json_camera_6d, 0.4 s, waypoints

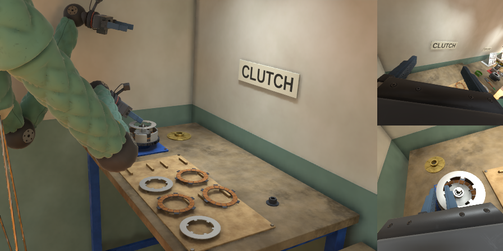R -209 -27 1612, 67 49 56, 49 28 -83, 22. L -238 -381 1517, 97 22 1, -6 29 -96, 110. Camera 1416, 4 -95 -31
{"right": {"position": [-0.209, -0.027, 1.612], "rotation": [0.565, -0.824, 0.049, 0.487, 0.285, -0.825], "gripper": 0.022}, "left": {"position": [-0.238, -0.381, 1.517], "rotation": [0.218, -0.931, -0.294, -0.056, 0.289, -0.956], "gripper": 0.110}}

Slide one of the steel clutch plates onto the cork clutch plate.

{"right": {"position": [-0.209, -0.003, 1.619], "rotation": [0.567, -0.822, 0.048, 0.491, 0.290, -0.822], "gripper": 0.000}, "left": {"position": [-0.238, -0.381, 1.516], "rotation": [0.209, -0.932, -0.297, -0.059, 0.291, -0.955], "gripper": 0.110}}
